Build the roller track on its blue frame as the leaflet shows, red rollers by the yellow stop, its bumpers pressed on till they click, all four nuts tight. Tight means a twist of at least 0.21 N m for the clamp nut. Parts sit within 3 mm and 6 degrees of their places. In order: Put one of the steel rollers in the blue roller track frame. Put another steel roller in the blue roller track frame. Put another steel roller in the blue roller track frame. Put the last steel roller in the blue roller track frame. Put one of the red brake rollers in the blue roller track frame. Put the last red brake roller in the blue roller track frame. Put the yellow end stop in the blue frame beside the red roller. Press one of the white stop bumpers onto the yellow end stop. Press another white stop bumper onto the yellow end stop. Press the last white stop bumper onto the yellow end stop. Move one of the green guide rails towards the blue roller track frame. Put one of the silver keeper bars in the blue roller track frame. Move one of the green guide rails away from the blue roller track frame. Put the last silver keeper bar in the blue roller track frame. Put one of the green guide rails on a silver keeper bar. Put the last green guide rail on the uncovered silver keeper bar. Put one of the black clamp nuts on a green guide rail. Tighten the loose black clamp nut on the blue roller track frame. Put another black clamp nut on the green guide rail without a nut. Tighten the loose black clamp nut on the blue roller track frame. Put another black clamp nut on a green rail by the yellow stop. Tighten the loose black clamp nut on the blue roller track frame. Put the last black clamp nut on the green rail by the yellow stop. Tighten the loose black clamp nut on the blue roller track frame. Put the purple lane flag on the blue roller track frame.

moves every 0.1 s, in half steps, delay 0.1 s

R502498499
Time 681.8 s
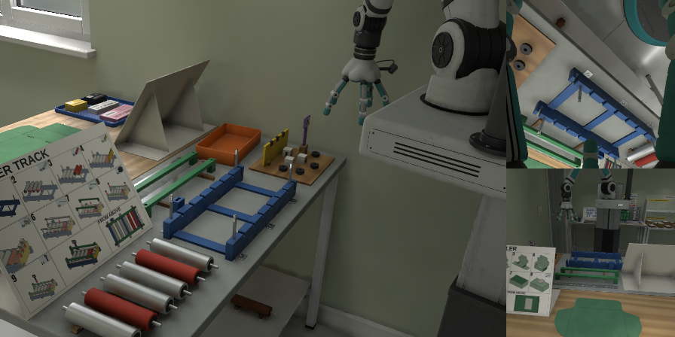C525 R577621615500600500443500418158t500410647i585472647m553573647r447573647l415472647e592478553

Ri502499499l498499499
Ri510497495l490497495
Ri519494489l481494489
Ri518494489l482494489
Ri516495489l484495489
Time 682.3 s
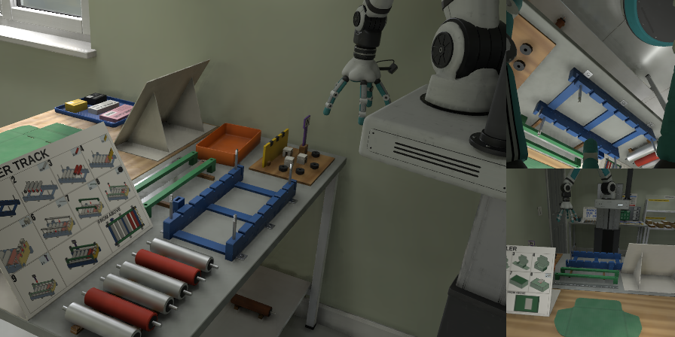C525 R577621615500600500443500418158t500410647i598468640m553573647r447573647l402468640e592478553

Ri512496491l488496491
Ri507498494l493498494
Ri504499496l496499496
hold
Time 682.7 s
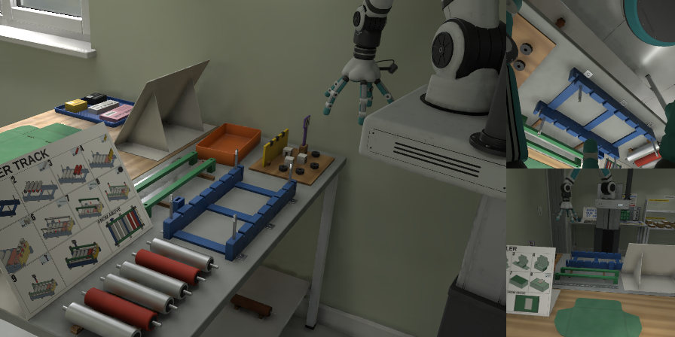C525 R577621615500600500443500418158t500410647i611464631m553573647r447573647l389464631e592478553

R495498494500504500500t500504500m498497500r502497500
R486498488500510500500t500507500m496494500r504494500
R466498476502524499500t500510500m494492500r506492500
R446496464503538498500t500510500m494492500r506492500
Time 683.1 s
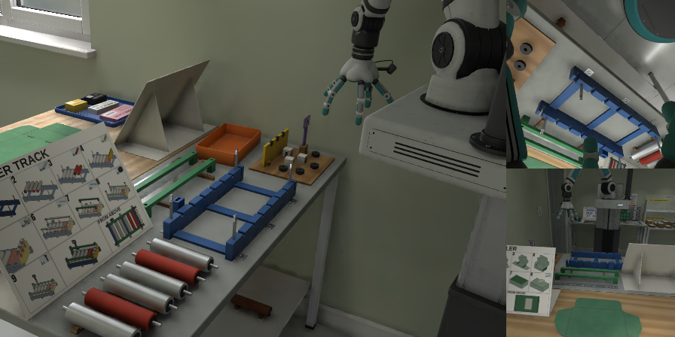C525 R575621614500600500438500421153t500415647i612464629m550568647r450568647l388464629e592478553

R428496450503550498500t500509500m494492500r506492500
R416496439503558498500t500507500m494491500r506491500
R411496433502564496500t500505500m494491500r506491500
R414496430502568496500t500505500m494491500r506491500
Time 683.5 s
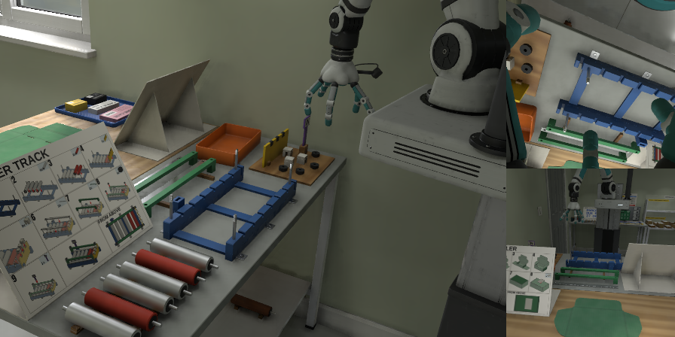C525 R561620604503600502416503445131t500426647i613464629m543559647r457559647l387464629e585476547

R417498428502568496500t500506500m493491500r507491500
R421496425500568497500t500507500m493491500r507491500
R422496424499570496500t500508500m493491500r507491500
R424496420498574497500t500508500m493491500r507491500
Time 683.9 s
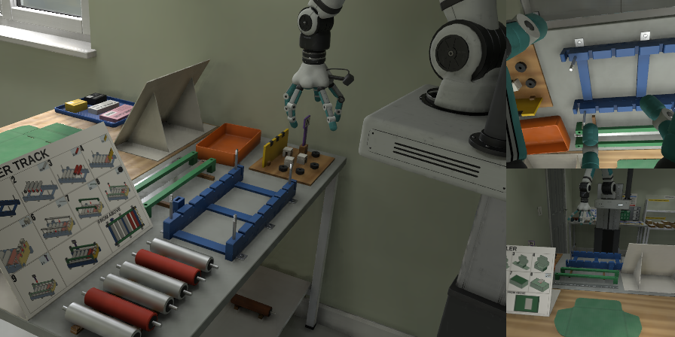C525 R541620586508600501400508499106t500434647i613464629m535547647r465547647l387464629e577475540

R424498417498574497500t500508500m493491500r507491500
R428498412498574497500t500508500m493491500r507491500
R429498410495574497500t500509500m493490500r507490500
R434498410493576498500t500510500m493490500r507490500
